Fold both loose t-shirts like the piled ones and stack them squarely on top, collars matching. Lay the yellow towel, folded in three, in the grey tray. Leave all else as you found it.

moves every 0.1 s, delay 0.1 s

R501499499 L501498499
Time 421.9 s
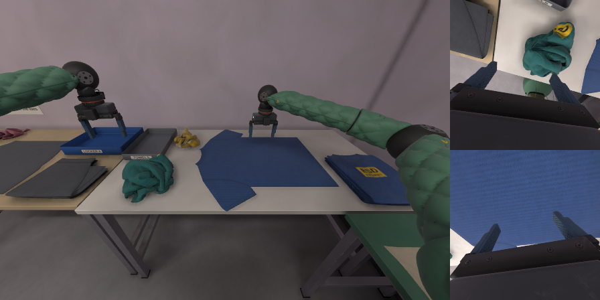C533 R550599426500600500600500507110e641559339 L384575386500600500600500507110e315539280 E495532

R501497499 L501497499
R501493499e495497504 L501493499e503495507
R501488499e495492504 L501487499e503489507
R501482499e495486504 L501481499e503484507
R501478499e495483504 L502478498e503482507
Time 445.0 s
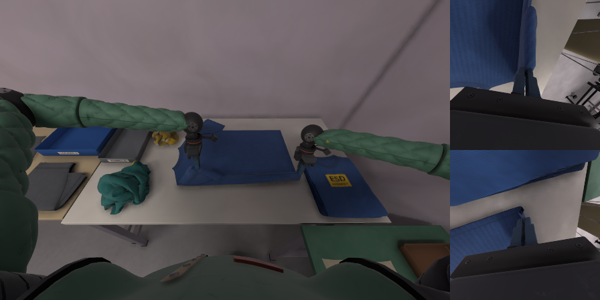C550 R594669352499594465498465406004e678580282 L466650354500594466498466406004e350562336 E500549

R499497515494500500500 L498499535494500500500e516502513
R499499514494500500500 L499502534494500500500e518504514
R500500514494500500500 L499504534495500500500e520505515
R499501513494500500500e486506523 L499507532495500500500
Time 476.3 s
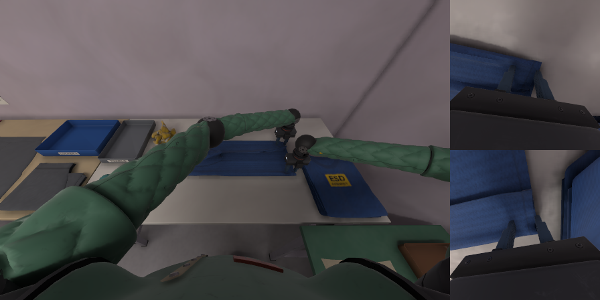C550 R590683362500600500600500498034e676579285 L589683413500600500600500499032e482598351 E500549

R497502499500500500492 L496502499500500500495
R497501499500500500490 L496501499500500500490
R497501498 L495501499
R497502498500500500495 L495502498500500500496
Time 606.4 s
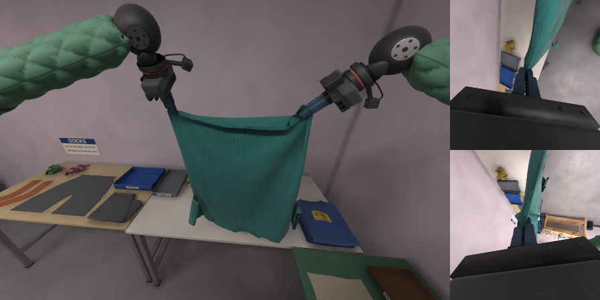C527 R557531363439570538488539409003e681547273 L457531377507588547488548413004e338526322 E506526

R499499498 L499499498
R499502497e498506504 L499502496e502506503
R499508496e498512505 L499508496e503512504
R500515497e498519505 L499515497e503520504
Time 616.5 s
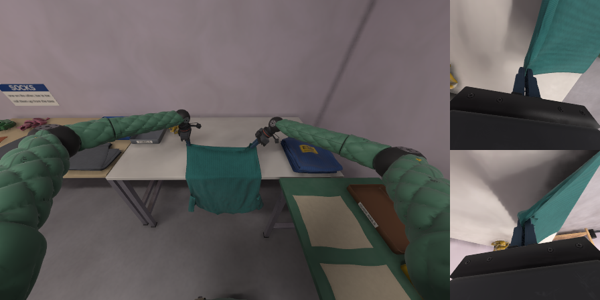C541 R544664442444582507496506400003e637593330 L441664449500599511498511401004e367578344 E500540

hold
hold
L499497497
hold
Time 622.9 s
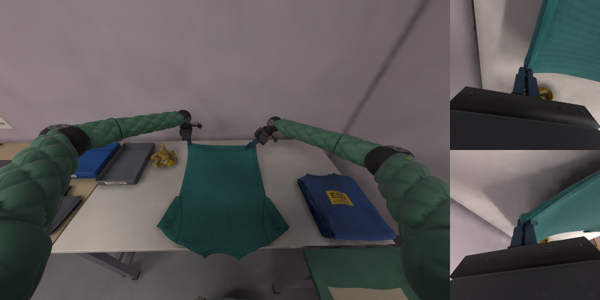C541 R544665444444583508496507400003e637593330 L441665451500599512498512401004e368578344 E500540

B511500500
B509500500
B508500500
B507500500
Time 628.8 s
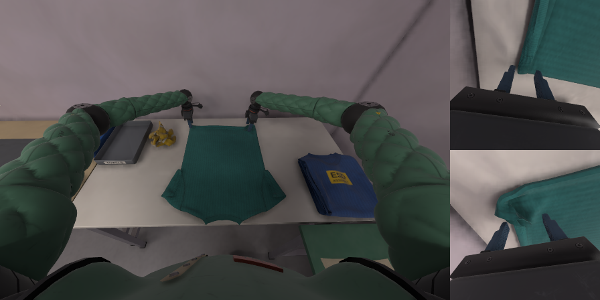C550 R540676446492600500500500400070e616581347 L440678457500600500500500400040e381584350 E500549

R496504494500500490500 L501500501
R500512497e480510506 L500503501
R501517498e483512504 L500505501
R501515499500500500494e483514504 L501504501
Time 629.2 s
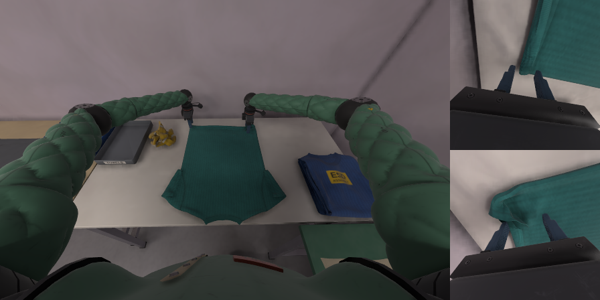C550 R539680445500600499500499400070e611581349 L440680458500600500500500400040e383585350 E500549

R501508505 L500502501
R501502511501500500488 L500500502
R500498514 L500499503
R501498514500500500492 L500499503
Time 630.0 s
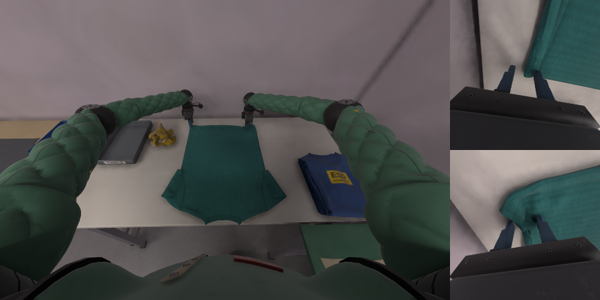C550 R540683456500600499500499400041e602584352 L440681461500600500500500400040e386586351 E500549

R502498514 L501498503
R501498513500500500494 L500499503
R501498513e464508508 L500499503
R501496512 L500496502
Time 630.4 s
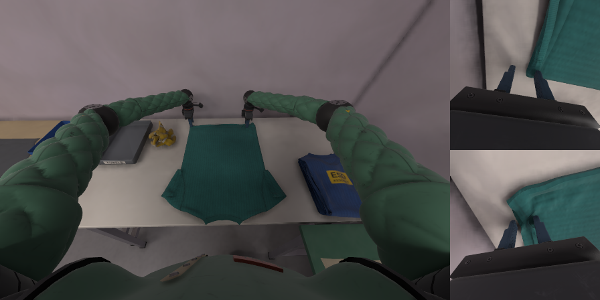C550 R540683461500600499500499400035e596585353 L440681463500600500500500400040e388586352 E500549

R501482506 L500484499
R501468498 L500471496e506490505
R501459494 L501463494
R501461494 L501463494
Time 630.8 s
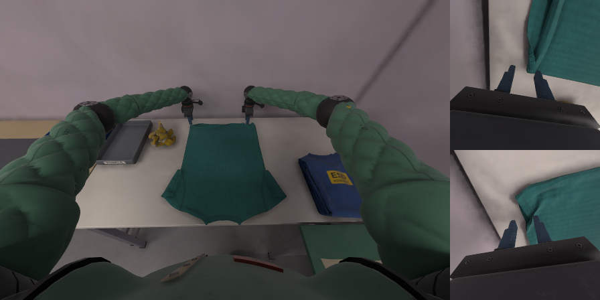C550 R541673462500600500500500400035e599579353 L440672462500600500500500400040e384581351 E500549

R501476496 L501477495
hold
R499500499
hold
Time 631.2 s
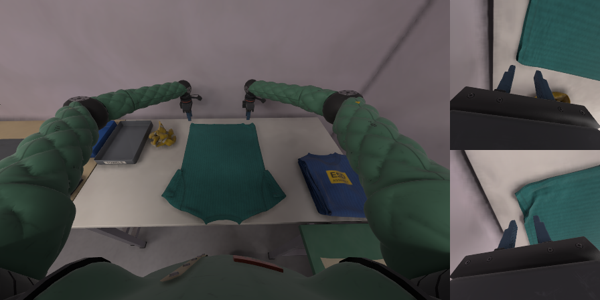C550 R541667462500600499500499400035e601577354 L440667462500600500500500400040e382579352 E500549

hold
hold
R490493482501495500500e495501502 L501496496500495501500
R479491466500490500500e504497499 L502497496500491501497
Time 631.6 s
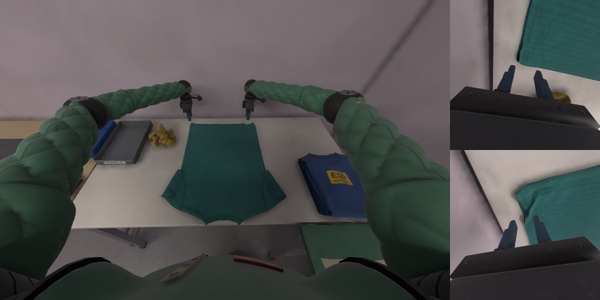C550 R539666459500600500502500400035e603575353 L440667461500600500502500400040e382578351 E500549

R474490459500488500500e506498498 L502498496500489500500
R474491460500488500500e503499499 L501499496500488500500
R473491460500488500500 L501499496500488500500
R473491459499488500503 L501499495500488500500
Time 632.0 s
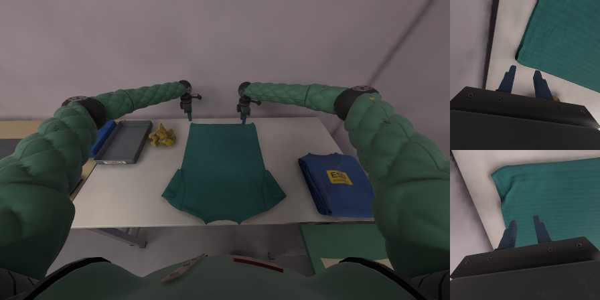C550 R528663443501600500519500402035e609571351 L441666460500600500519500402037e381578351 E500549

R472490458499488501500 L501498495500488500500
R473490458500488501500e497500501 L502498495500488500500e513504505
R474491459500489500500e495499502 L502498496500488500500
R474490460500489500500e493500503 L502497496501489500497
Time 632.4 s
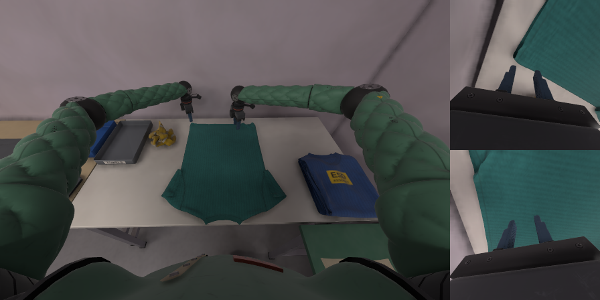C550 R516660427500600501536500407038e612569350 L441667459500600500536500407037e380578351 E500549

R473491459499488500500e492502503 L501499495500489500500
R473491459499488500500e490501504 L501498496500488500500
R474491460499488500500e490501504 L501498496500488500500
R474492460500488500500e490501504 L501499496500488501500
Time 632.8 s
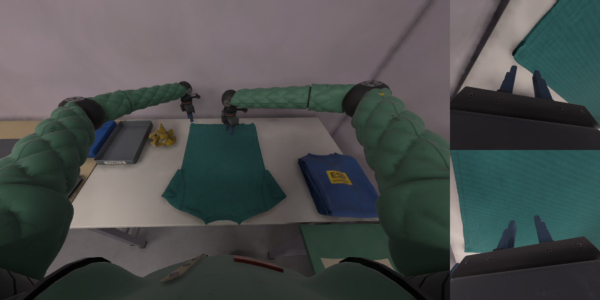C550 R503656408501600500553500415038e612567351 L442667457500600500553500415034e379578350 E500549

R474491460500489501500e487501505 L501498496500489501500
R474490459500489501503 L502498495500489500500
R474490458499488500500 L502498495500488500497
R473492459499488500500 L502499496500488500500
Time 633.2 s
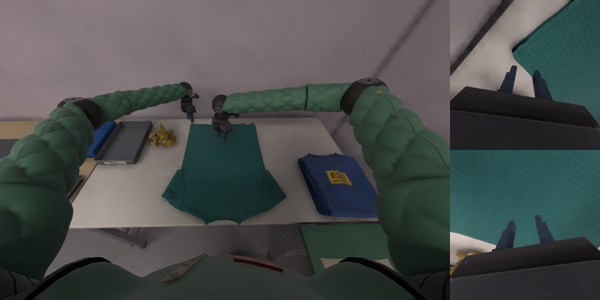C550 R491653392500600500567500426041e608566353 L442667456499600500567500425031e378579350 E500549

R471497463500488500500e477504508 L502499498500488500500
R469503465500488500500e473505509 L501501500500488500500
R467506467500488500500 L501501501501488500500
R470506470500489500500 L501500501501489500500
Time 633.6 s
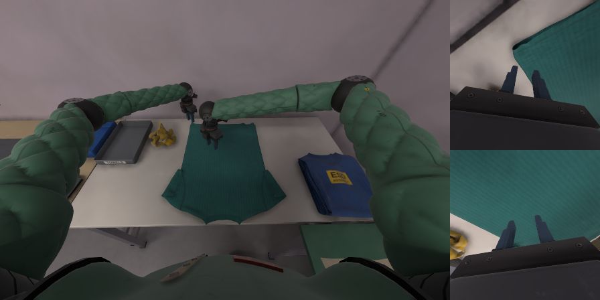C550 R478654378500600501579500438041e599566356 L442668456500600500578500438031e379579350 E500549

R481503480500493500500 L501499500500493500500
R493500491
hold
hold
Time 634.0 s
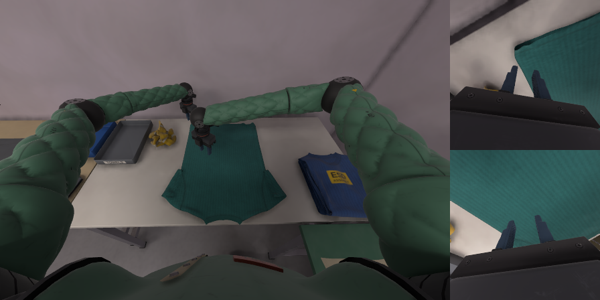C550 R474655375500600500581500442041e595567357 L443668457500600500581500441031e380580350 E500549

hold
hold
R501498499 L501497498
hold
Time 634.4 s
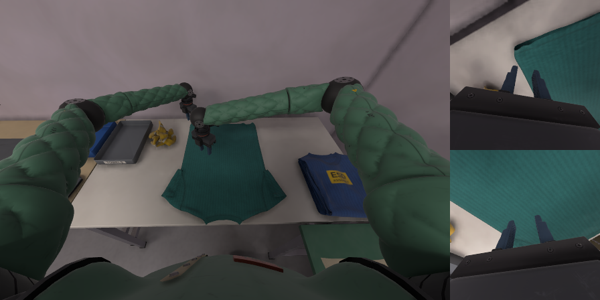C550 R474655375500600500581500442041e595567357 L443668456500600500581500441031e379580350 E500549

hold
hold
R488501486500495501500 L501499500500495500500
R474504473499490501500 L501501501501490500500e515505506
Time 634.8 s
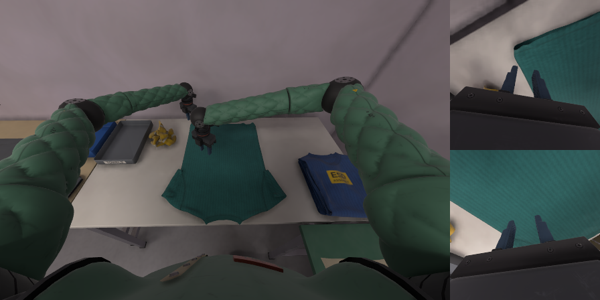C550 R473655374500600500582500443041e594568357 L443668457500600500582500443031e379580350 E500549

R465506466499487500500 L501502502501488500500
R465506466500488500500 L501501502500488500500
R467507466500488500500e465510505 L501501500500488501500
R468506467500488500500e464509504 L502501501500488501500
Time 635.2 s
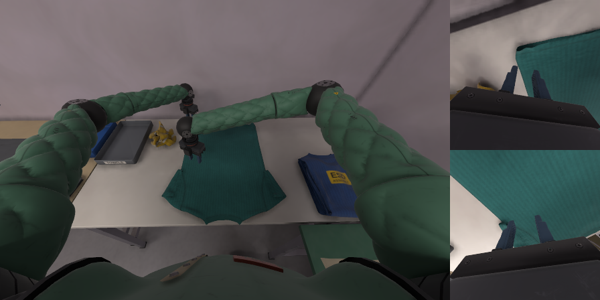C550 R457659358500600500592500461041e580571360 L443670458499600500592501461031e381580351 E500549

R468505467500488501500e463509503 L502500501500488500500
R468506467500488501500e464509502 L502501501500488500500
R467506467500488500500 L502501501501488500500
R466505467500488500500 L502501501501488500500
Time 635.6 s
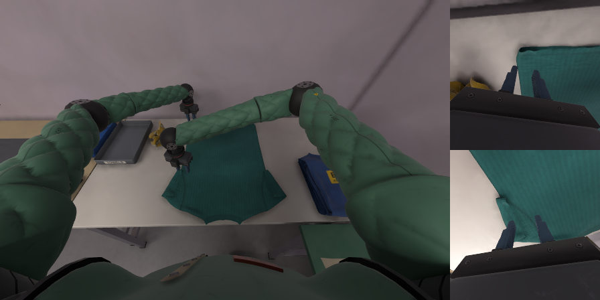C550 R442662345500600499597500478041e564573362 L443671459500600500597500477031e383581351 E500549

R467506467500488500500 L501501501500488500500
R470508468500489501500 L501502500500488500500
R477516474500490501500 L501507500500490500500
R486525483501492500500e478517495 L501514499500492500500e518512505
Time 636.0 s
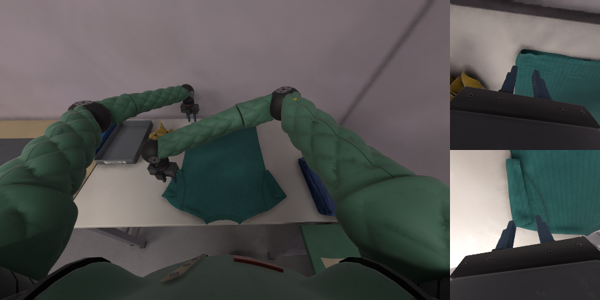C550 R432666335500600499600500491041e551578361 L444673460500600500600500491031e384583352 E500549

R490531486501493500500e483518495 L502518499500493500500
R491528488500494501500e484520494 L501515499501494501500
R495518492500496500500e491515496 L501509499501496501500
Re497507498 L501502499500499500500
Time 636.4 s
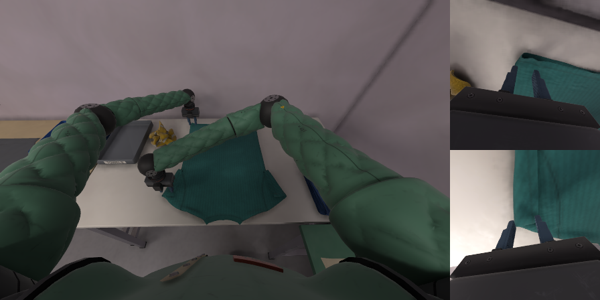C550 R428678331500600500600500500041e544584359 L444680460499600500600501500031e387585352 E500549

R501499498
hold
L501498498
hold
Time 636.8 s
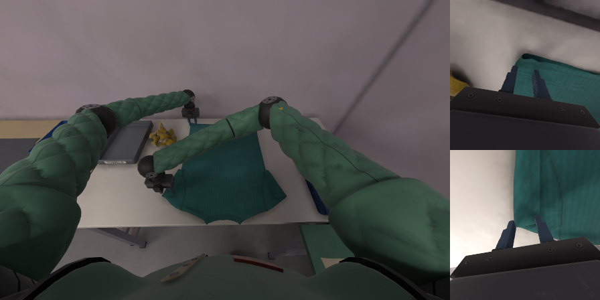C550 R428678331500600500600500500041e544584359 L444680460500600500600500500031e387586352 E500549

R500503500 L499501501
R500510502500500501500 L497506505
R501512502 L496508506
R502507501
R501501499500500500497
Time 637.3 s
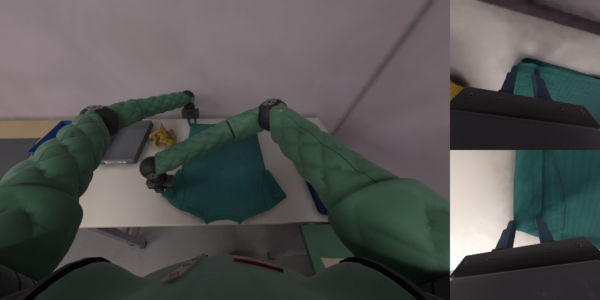C550 R428682331499600500600501500041e544587359 L442683462500600500600500500031e389588352 E500549

R500498498500500500496
R500498498500500500509 L501497499
R501498499
hold
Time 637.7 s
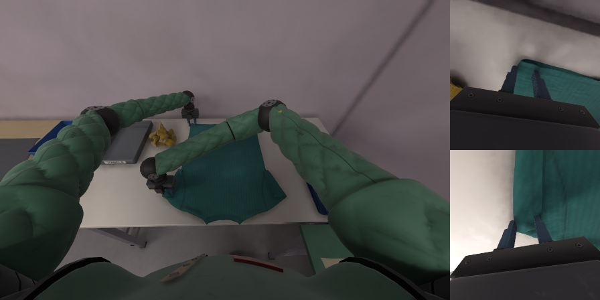C550 R427682331499600500600501500040e544587359 L442683462500600500600500500031e389588353 E500549

hold
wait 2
R500499499 L501498498
R501500499 L501500498
R501501499 L501501499
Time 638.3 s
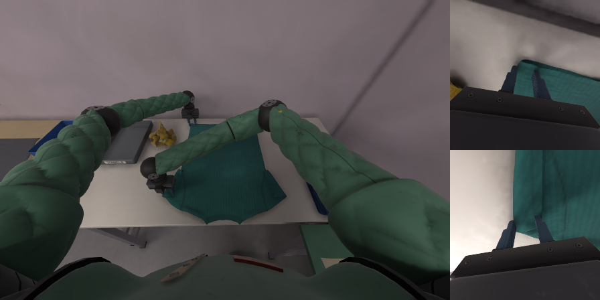C550 R427682331499600500600501500040e544587359 L442683462500600500600500500031e389588352 E500549

R501502499 L501502499
R501502499 L501501499
R501502499 L500502499
hold
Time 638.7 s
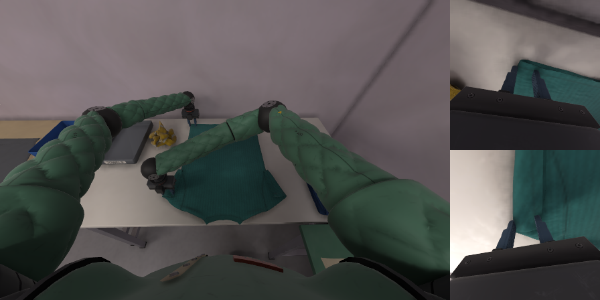C550 R427683332499600500600501500040e544588359 L442684462500600500600500500031e390589353 E500549

R501501499
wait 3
R501501499
hold
hold
R501501499500500500492 L501501498500499500495
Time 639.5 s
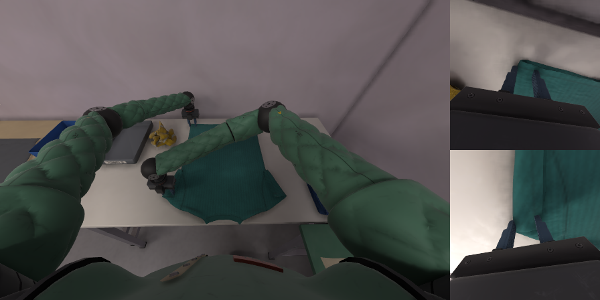C550 R427684332500600500600500500040e543588359 L442684463500600500600500500031e390589353 E500549

R502501499 L502501498
R503501499500500501490 L502502499500500501490
R504501499 L503501499500500501496
R504501499500500501495 L503501498500500501497
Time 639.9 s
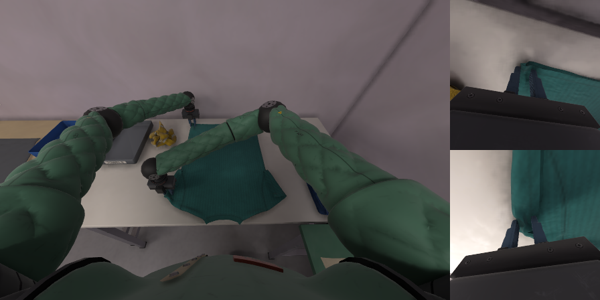C550 R428684332499600500600501500021e544588359 L443684463500600500600500500022e391589353 E500549

R504501499500500500500
R504501499500500500494 L502502498500500500490
R504501499 L503502498
R504501499500500500494 L503501498500500500497
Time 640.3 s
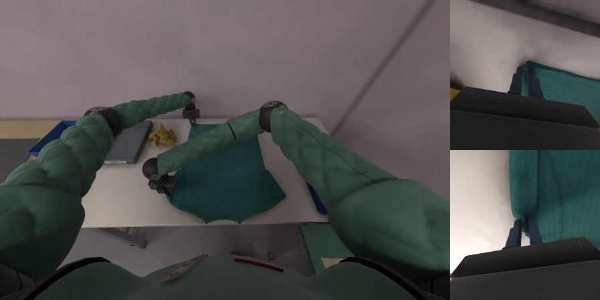C550 R429683332500600500600500500010e545588359 L444684463500600500600500500009e391589353 E500549

R504501499
R504501500500500500497 L502501498500500501497
R505501500 L503501498
R505502499 L503502498
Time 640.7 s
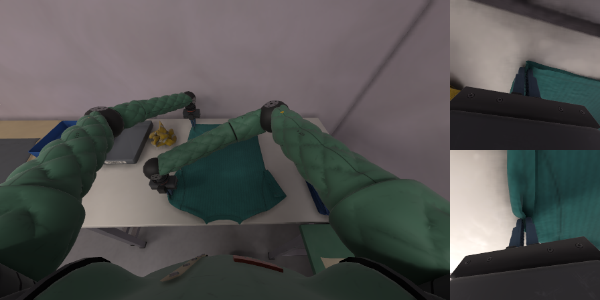C550 R430683332500600500600500500006e546588359 L445684462500600500600500500004e391589353 E500549

R505501499 L502502499
L502501499
hold
R502502499
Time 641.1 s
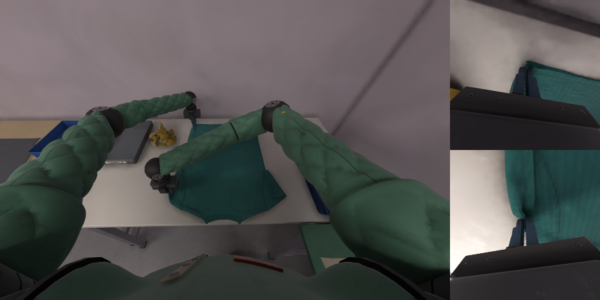C550 R431683332499600500600501500006e547588359 L445684463500600500600500500004e392589354 E500549

hold
L500502498
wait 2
R506491499500500501500 L503496498500500501500
R511480499501500502500 L506490498500500502500
R515473500501500503500 L508485498500500504500
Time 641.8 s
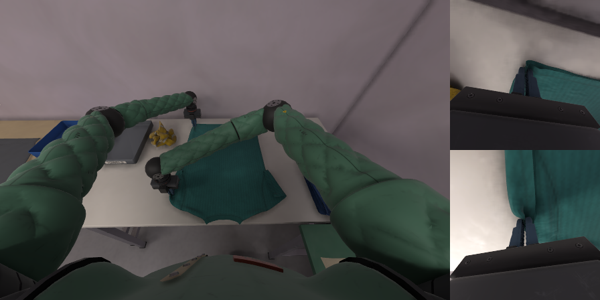C550 R434679331497600500600503500006e551586359 L447682462498600500600502500004e392588353 E500549

R517472499500500504500 L509482498501500504500
R519473499500500504500e529487504 L511483498501500504500
R522475499500500504500e529486503 L511485498500500504500
R523478499500500504500 L513486499500500504500
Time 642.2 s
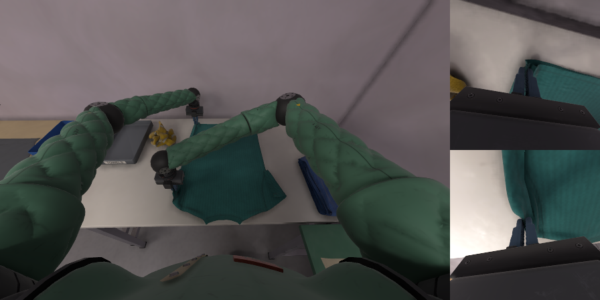C550 R440669331492600500600508500006e561580361 L450677462493600500600507500004e393584355 E500549

R525480500500500503500 L514487499500500504500
R528482500500500503500 L516488499500500504500
R530484499499500504500 L517489499500500504500
R531487499499500504500 L517491499500500504500
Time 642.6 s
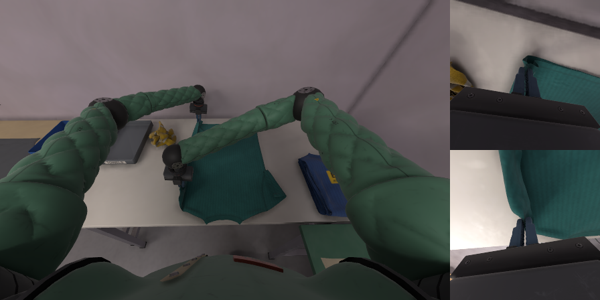C550 R453661331486599500599514500006e576577360 L457672462487599500599513500004e398582357 E500549

R532490500500500503500e540495494 L518492498500500504500e529500509
R531493499500500503500e539495493 L517494499500499504500e530501508
R532496499500500504500e542498491 L517495499500500504500e532503508
R532500499500500504500 L517498498500500503500e531507507
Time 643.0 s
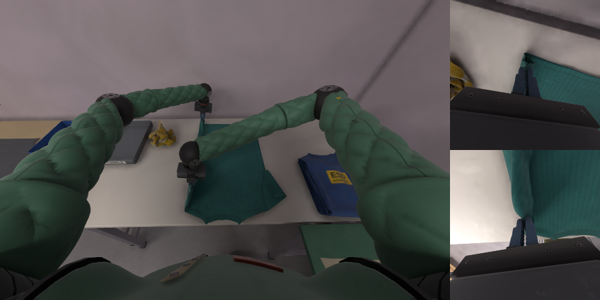C550 R464659331482598500598518500005e592574357 L463670462482598500598518500004e404580359 E500549

R532502500500500503500 L517499499500500503500e532507506
R531505500500500503500 L517501499500500504500
R529508500499500504500 L516502498500500504500
R529512499499500504500 L516504498500500504500
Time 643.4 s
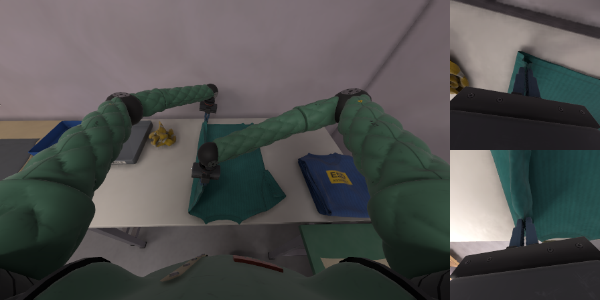C550 R478662332476597500597524500005e608576351 L470671461476597500597524500004e411580361 E500549

R527514499500500503500 L514505499500500504500
R524516498500500503500e530509484 L513506499500500504500
R521518499500500504500e528509484 L511508498500500504500
R519520500500500504500 L510509498500500504500
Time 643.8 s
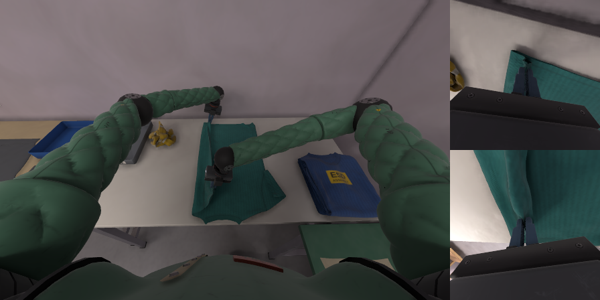C550 R487669331470595500595530500005e621580344 L475675461471596500596529500004e420582362 E500549

R516521499500500503500 L508509499500500504500
R514523499500500503500 L507509499500500504500
R511522499500500503500 L505510498501500503500
R505514499 L503506498
